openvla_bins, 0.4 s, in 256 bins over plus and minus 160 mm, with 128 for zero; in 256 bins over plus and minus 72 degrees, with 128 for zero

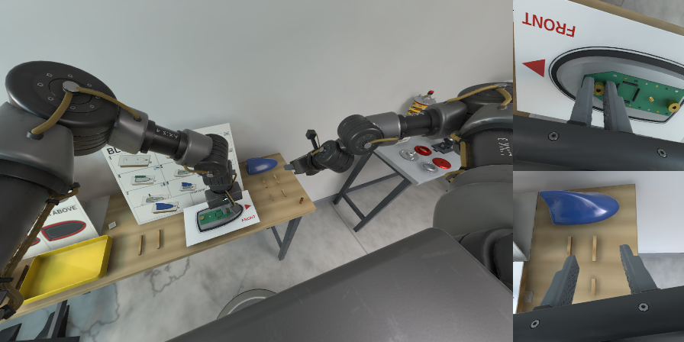R 141 -25 663, -35 7 93, 86 -39 35, 50. L -106 141 631, 0 66 75, -93 28 -24, 13. Base. Camera 625, 0 -66 -75

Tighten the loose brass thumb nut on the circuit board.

128 128 128 128 128 128 116 128 128 128 128 128 128 65 128 128 128
